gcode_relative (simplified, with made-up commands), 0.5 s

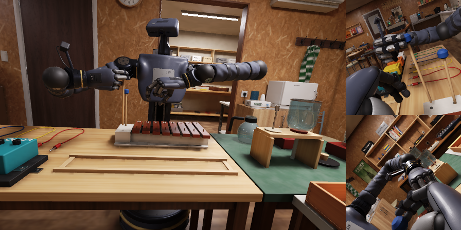R 390 -184 287, -85 53 -1, 52 85 9, 21, tips 16 28 124, 24 64 125, 6 64 125, -10 43 56, -22 42 51. L 414 -50 202, -24 -47 -85, -22 88 -42, 37, tips 15 -21 124, 24 -73 126, 6 -73 126, -10 -40 66, -22 -39 59. Camera 1097 -71 287, -97 14 -21, 13 99 7

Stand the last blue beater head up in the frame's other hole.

T1 G91 G1 X-0.1 Y0.2 Z-4.2 A-0.2 B-0.7 C0.0 S6.3
T1 M100 (thumb) 0.0 -1.1 0.1
T1 M100 (index) -0.1 1.5 0.8
T1 M100 (middle) 0.0 1.7 1.4
T1 M100 (ring) 0.4 -1.1 1.8
T1 M100 (little) 0.1 -0.2 1.1
T2 G91 G1 X0.0 Y0.0 Z0.0 A0.0 B0.0 C0.0 S37.5
